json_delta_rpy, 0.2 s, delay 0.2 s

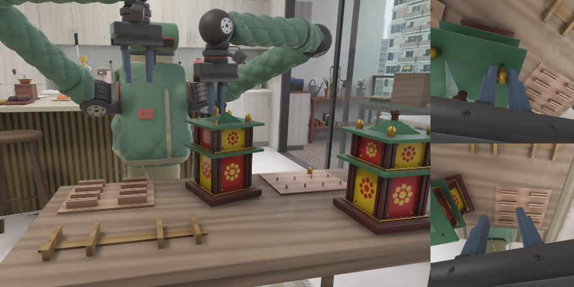R 722 -83 1107, 0 0 -100, 24 -97 0, 40. L 701 114 1024, 0 1 -100, 24 -97 -1, 16. Camera 1490 -108 1115, -94 26 -22, 27 96 1

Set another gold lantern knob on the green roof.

{"right": {"position": {"x": -0.2, "y": -0.4, "z": 0.1}}, "left": {"position": {"x": 0.1, "y": -0.6, "z": -2.8}, "grip": 0.00}}
